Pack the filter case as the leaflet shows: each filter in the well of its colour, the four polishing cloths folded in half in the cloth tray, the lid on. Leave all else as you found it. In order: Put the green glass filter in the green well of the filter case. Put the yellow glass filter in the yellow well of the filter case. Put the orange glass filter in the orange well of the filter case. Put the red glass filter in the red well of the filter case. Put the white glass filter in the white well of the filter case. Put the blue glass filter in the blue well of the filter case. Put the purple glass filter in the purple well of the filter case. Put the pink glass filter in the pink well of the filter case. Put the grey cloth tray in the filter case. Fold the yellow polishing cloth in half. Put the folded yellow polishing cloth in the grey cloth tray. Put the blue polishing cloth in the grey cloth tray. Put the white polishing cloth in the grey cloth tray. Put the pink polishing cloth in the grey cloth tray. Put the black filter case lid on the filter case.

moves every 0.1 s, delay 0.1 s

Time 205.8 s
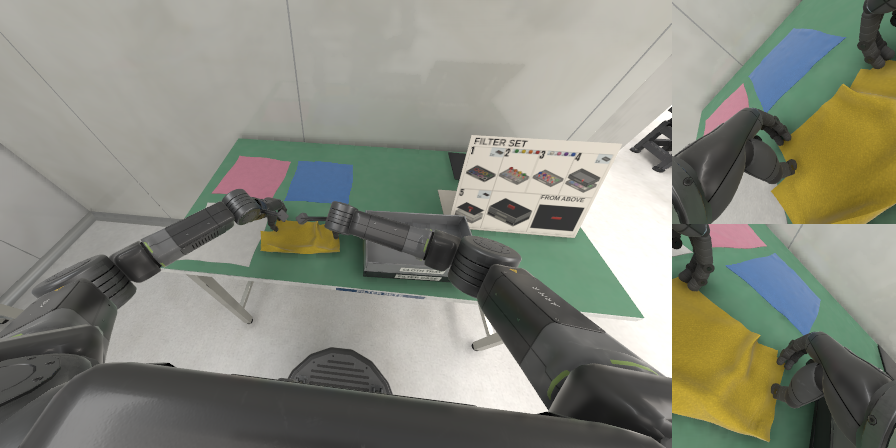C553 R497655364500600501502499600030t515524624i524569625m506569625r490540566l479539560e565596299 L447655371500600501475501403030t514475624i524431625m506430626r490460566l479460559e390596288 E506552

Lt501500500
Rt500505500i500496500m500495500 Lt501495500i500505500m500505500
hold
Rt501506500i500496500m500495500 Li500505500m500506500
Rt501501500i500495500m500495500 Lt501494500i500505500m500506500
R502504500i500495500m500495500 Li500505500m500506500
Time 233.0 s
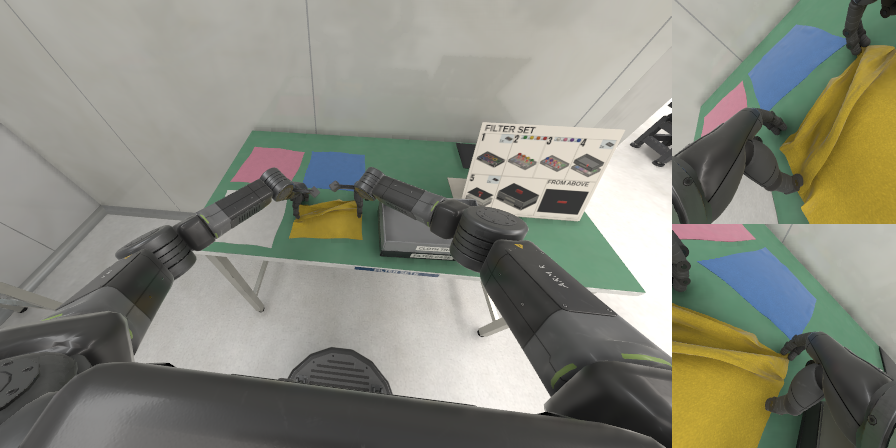C553 R518654391500600499502501600074t515503625i524591625m506592624r490541564l478539558e562583305 L465655389500600498481498402078t516500623i524408625m506407625r490459563l478461557e412596304 E506552

R501498501i500499501m501497501 L501498502t499501500r500500502l500500502
R500498501m501492502 L502498502t500495501
R501499501i500498500 L502498502t500491502r500501501
Rm500496501 L501498502t500491502r500501501
R501499501 L501498502
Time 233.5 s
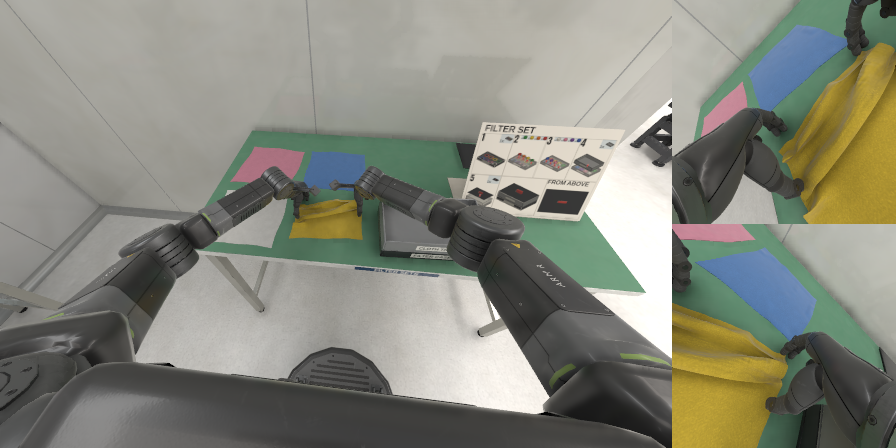C553 R518654392500600499502501600072t515504625i524590626m506591625r490541566l478539559e561583305 L465655390500600498481498402076t515502623i523410625m506411625r490459565l478461560e413596304 E506552

Rm500499500 L501499502
R500498501 L501499502
L500499502
R501498501 L501498502
hold
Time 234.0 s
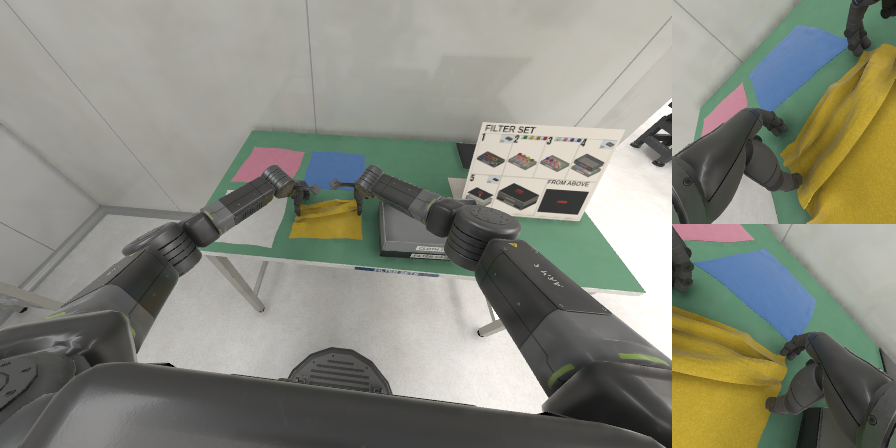C553 R518654393500600499502501600070t515504625i524589625m506590625r490541566l478539559e560583305 L465655392500600498481498402071t515496624i523410625m506411625r490460566l478461560e414595305 E506552

R501499501 L501498501
R501499501 L501499502
R501499501 L501499503
L501499502
R501498501 L501498502
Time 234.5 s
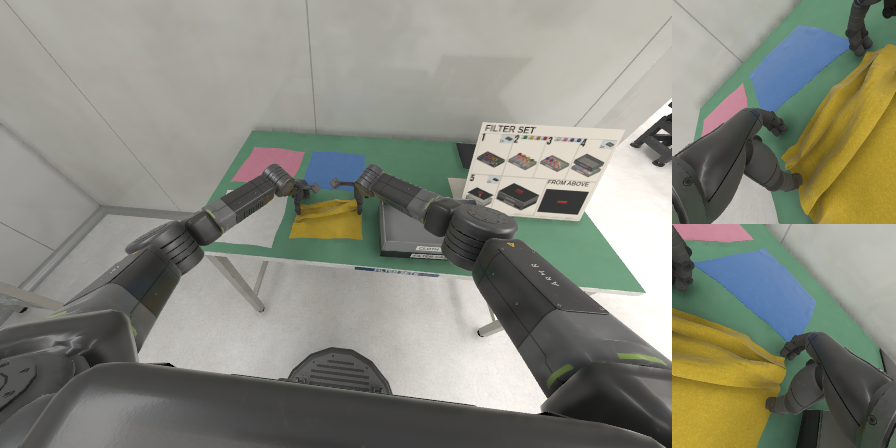C553 R518654394500600498502502600070t515504625i524589625m506590625r490541566l478539559e559583305 L465655393500600498481498402071t515496624i523410625m506411625r490460566l478461560e416595306 E506552

R501496500 L501495501
R500491500 L501491500
R500485499 L501485499e497492504
R501478499 L501479499
R502475498 L500475499
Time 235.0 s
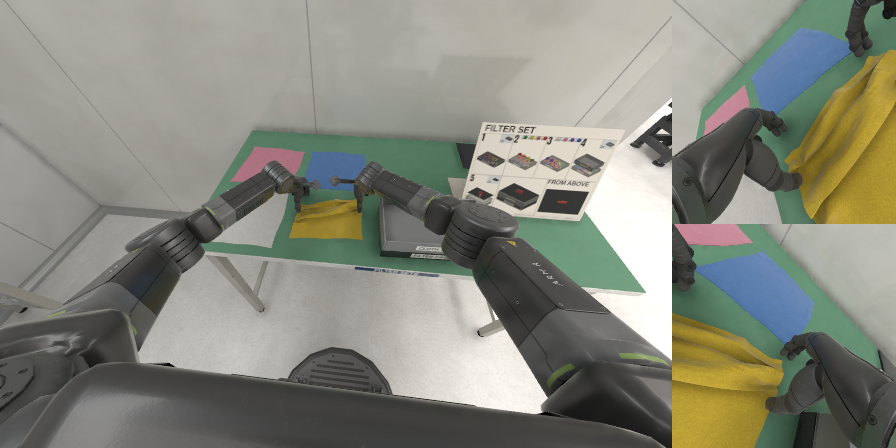C553 R518651394500600499502501600070t515504625i524589625m506590625r490541566l478539559e559582306 L465652394500600499481499402070t515496624i523410625m506411625r490460566l478461560e415594307 E506552

R502474498 L501473499
R500477498 L501476499
R501481499 L501481499
R501487499 L501487499
hold
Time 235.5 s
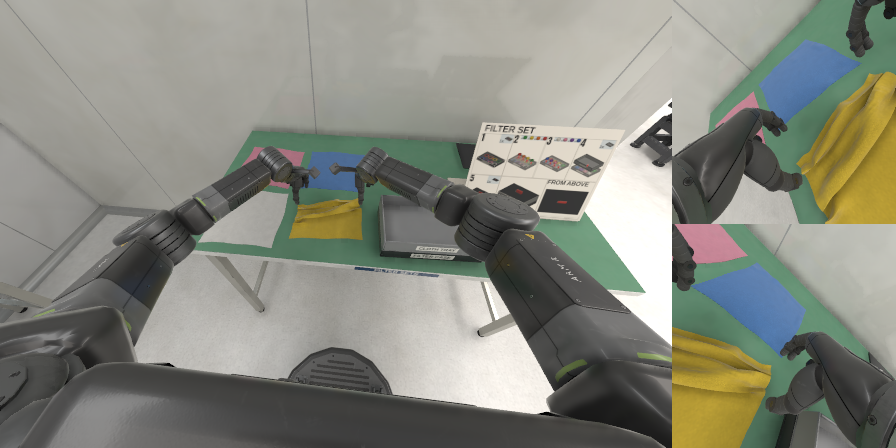C553 R518641394500600499502501600070t515504625i524589625m506590625r490541566l478539559e564577307 L465641394500600499481499402070t515496624i523410625m506411625r490460566l478461560e413589308 E506552

hold
hold
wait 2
R500498498
L500499498
hold
